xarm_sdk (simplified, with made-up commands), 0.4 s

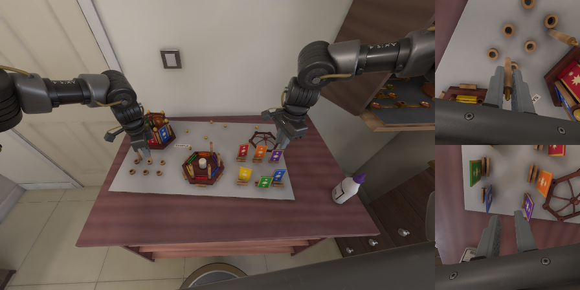R 501 -299 205, 0 0 -100, 99 16 0, 20. L 593 205 132, 0 0 -100, 98 19 0, 11. Base. Camera 127 -11 663, 65 -10 -75, -15 -99 0
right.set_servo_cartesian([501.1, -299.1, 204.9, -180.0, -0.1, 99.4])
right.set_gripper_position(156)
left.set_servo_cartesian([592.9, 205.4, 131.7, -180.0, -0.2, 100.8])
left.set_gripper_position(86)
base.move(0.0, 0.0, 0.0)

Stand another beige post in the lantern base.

right.set_servo_cartesian([501.5, -299.7, 204.5, -180.0, -0.1, 99.4])
left.set_servo_cartesian([584.6, 103.2, 117.2, -180.0, -0.2, 100.8])
left.set_gripper_position(0)
